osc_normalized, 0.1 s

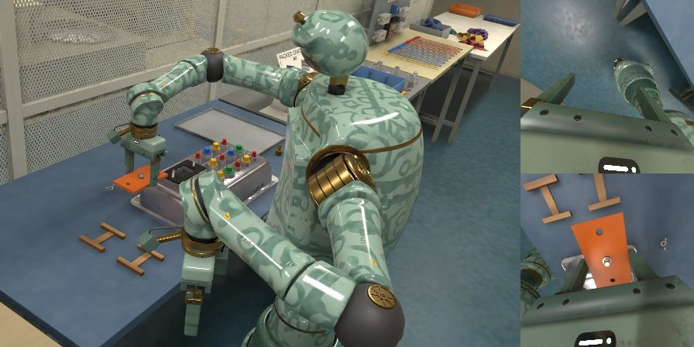R 481 -124 145, 0 0 -100, 85 -53 0, 71. L 294 383 211, 0 0 -100, 0 -100 0, 110. Base. Camera 280 1041 839, -8 -87 -48, -99 1 15

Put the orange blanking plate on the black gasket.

[-0.087, -0.112, 0.015, 0.000, 0.000, 0.000, -0.10, 0.000, 0.000, 0.000, 0.000, 0.000, 0.000, -1.00, 0.000, 0.000, 0.000]
